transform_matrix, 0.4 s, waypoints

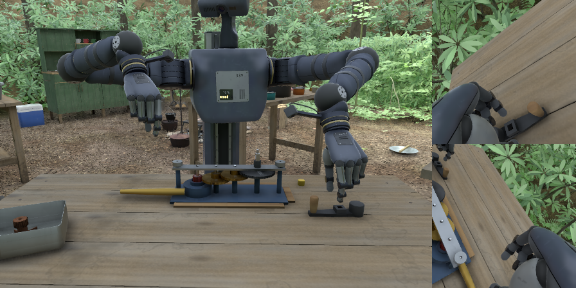R 519 -293 182, 0 0 -100, 95 33 0, 23, tips 15 20 124, 15 74 125, 6 44 74, -10 40 66, -22 39 60. L 685 108 54, -1 0 -100, -100 10 2, 23, tips 15 -20 125, 15 -73 125, 6 -43 74, -10 -41 66, -22 -39 60. Base. Camera 1305 -274 360, -95 17 -27, 18 98 -1
right matrix: -0.326 0.945 -0.001 0.519 0.945 0.326 0.001 -0.293 0.001 -0.001 -1.000 0.182; gripper: 0.023; thumb: 0.015 0.020 0.124; index: 0.015 0.074 0.125; middle: 0.006 0.044 0.074; ring: -0.010 0.040 0.066; little: -0.022 0.039 0.060
left matrix: -0.098 -0.995 -0.015 0.685 -0.995 0.098 0.004 0.108 -0.003 0.015 -1.000 0.054; gripper: 0.023; thumb: 0.015 -0.020 0.125; index: 0.015 -0.073 0.125; middle: 0.006 -0.043 0.074; ring: -0.010 -0.041 0.066; little: -0.022 -0.039 0.060
base: 0.000 0.000 0.000

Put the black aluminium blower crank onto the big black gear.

right matrix: -0.326 0.945 -0.001 0.519 0.945 0.326 0.001 -0.293 0.001 -0.001 -1.000 0.181; gripper: 0.024; middle: 0.006 0.043 0.074
left matrix: -0.150 -0.989 -0.007 0.694 -0.989 0.150 0.000 0.117 0.001 0.007 -1.000 0.048; index: 0.014 -0.074 0.126; little: -0.021 -0.040 0.059
